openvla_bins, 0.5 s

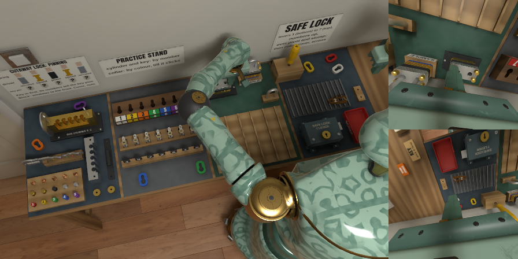R 599 -197 1155, 1 35 94, -98 19 -6, 0. L 136 -182 1328, 1 35 94, -98 20 -7, 0. Base. Camera 1258, 0 -36 -93

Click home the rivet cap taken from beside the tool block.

128 128 128 128 128 128 0 128 131 138 128 128 128 0 128 128 128
